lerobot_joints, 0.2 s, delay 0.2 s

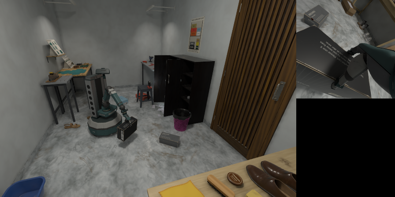R joints 19 23 105 21 -4, 591 -173 378, -12 0 -99, 96 -27 -11, 96, tips 16 -16 121, 21 109 123, 4 107 125. Torso joints 7. Base. Camera 1512 -1483 1460, -39 83 -41, 91 42 0
{"j1.pos": 19.3, "j2.pos": 23.1, "j3.pos": 105.1, "j4.pos": 21.1, "j5.pos": -4.1, "grip.pos": 100, "thumb_x.pos": 15.8, "thumb_y.pos": -15.7, "thumb_z.pos": 121.3, "index_x.pos": 20.8, "index_y.pos": 108.7, "index_z.pos": 123.0, "middle_x.pos": 3.8, "middle_y.pos": 107.2, "middle_z.pos": 125.5, "t1.pos": 7.1, "forward.pos": 0.0, "left.pos": 0.0, "turn_left.pos": 0.0}

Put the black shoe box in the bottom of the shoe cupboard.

{"j1.pos": 11.5, "j2.pos": 13.5, "j3.pos": 118.5, "j4.pos": 19.2, "j5.pos": -2.1, "grip.pos": 98, "thumb_x.pos": 14.2, "thumb_y.pos": 19.8, "thumb_z.pos": 124.9, "index_x.pos": 20.0, "index_y.pos": 79.1, "index_z.pos": 129.5, "middle_x.pos": 4.1, "middle_y.pos": 87.0, "middle_z.pos": 126.8, "t1.pos": 7.1, "forward.pos": -0.1, "left.pos": 0.0, "turn_left.pos": 0.0}
